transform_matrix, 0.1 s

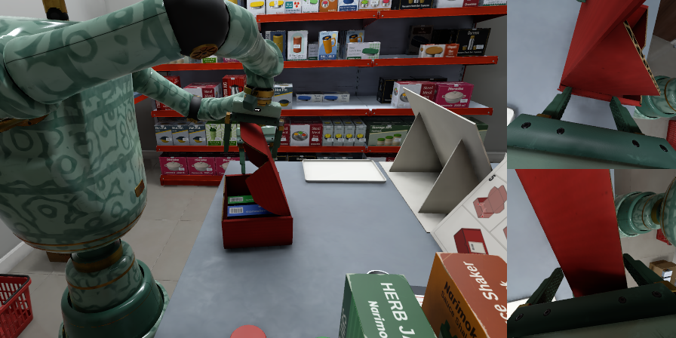R 429 30 1030, -17 0 -99, -99 1 17, 108. L 447 124 932, 2 -53 -85, -100 -3 0, 71. Base. Camera 428 -683 1301, 1 91 -41, 100 -2 -3
right matrix: -0.009 -0.986 -0.168 0.429 -1.000 0.009 0.002 0.030 0.000 0.168 -0.986 1.030; gripper: 0.108
left matrix: 0.020 -1.000 0.016 0.447 -0.851 -0.026 -0.525 0.124 0.525 -0.003 -0.851 0.932; gripper: 0.071
base: 0.000 0.000 0.000

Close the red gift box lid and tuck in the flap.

right matrix: 0.000 -0.986 -0.168 0.409 -1.000 0.000 0.000 0.028 0.000 0.168 -0.986 1.029
left matrix: 0.016 -1.000 0.005 0.446 -0.858 -0.016 -0.514 0.122 0.514 0.004 -0.858 0.921; gripper: 0.070
